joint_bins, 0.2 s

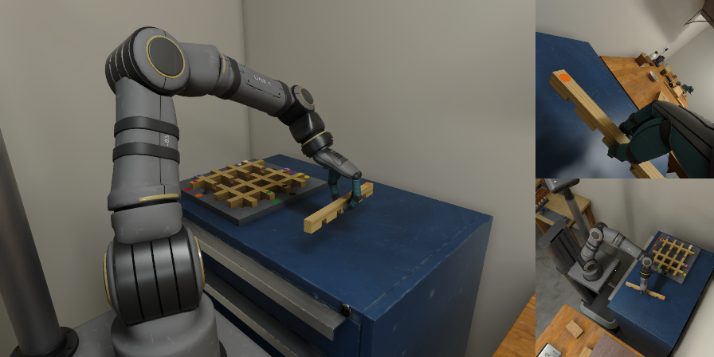R joints -66 27 -59 101 -16 65 96, 471 28 68, 0 0 -100, 19 -98 0, 10, tips 13 27 106, 18 50 107, 3 49 105. Torso joints 575. Base. Camera -93 -379 390, 62 70 -36, 74 -68 -3

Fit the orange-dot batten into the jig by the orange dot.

123 116 139 133 116 104 97 0 128 128 128 128 128 128 128 128 128 128 128 128 128
